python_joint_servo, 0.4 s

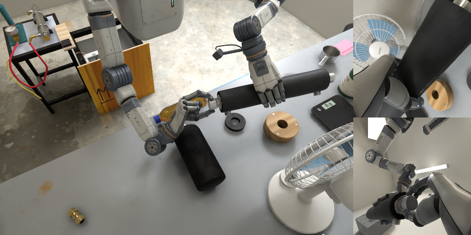R joints 28 8 -18 42 -39 101 27, 435 -1 212, 35 93 11, -55 11 83, 26, tips 14 24 124, 24 65 125, 6 66 125, -10 43 56, -22 42 51. L joints 56 44 -62 115 27 -86 26, 494 174 215, 18 44 -88, -92 40 2, 52, tips 15 -12 125, 22 -80 126, 5 -77 126, -12 -80 123, -28 -89 109. Torso joints 658. Camera 784 -311 815, -49 27 -83, 48 88 0
right.servo_j([0.491, 0.145, -0.317, 0.727, -0.682, 1.767, 0.476])
right.gripper.move(0.026)
right.move_thumb(0.014, 0.024, 0.124)
right.move_index(0.024, 0.065, 0.125)
right.move_middle(0.006, 0.066, 0.125)
right.move_ring(-0.010, 0.043, 0.056)
right.move_little(-0.022, 0.042, 0.051)
left.servo_j([0.972, 0.776, -1.087, 2.011, 0.477, -1.497, 0.461])
left.gripper.move(0.052)
left.move_thumb(0.015, -0.012, 0.125)
left.move_index(0.022, -0.080, 0.126)
left.move_middle(0.005, -0.077, 0.126)
left.move_ring(-0.012, -0.080, 0.123)
left.move_little(-0.028, -0.089, 0.109)
torso.move(0.658)

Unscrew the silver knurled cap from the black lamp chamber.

right.servo_j([0.534, 0.266, -0.351, 1.009, -1.040, 1.728, -0.053])
right.gripper.move(0.011)
right.move_thumb(0.018, 0.052, 0.115)
right.move_index(0.021, 0.048, 0.119)
right.move_middle(0.006, 0.054, 0.120)
right.move_little(-0.021, 0.041, 0.051)
left.servo_j([0.976, 0.774, -1.085, 2.015, 0.480, -1.507, 0.461])
left.gripper.move(0.037)
left.move_thumb(0.012, -0.035, 0.122)
left.move_index(0.022, -0.079, 0.126)
left.move_middle(0.005, -0.057, 0.119)
left.move_ring(-0.012, -0.076, 0.123)
left.move_little(-0.028, -0.089, 0.110)
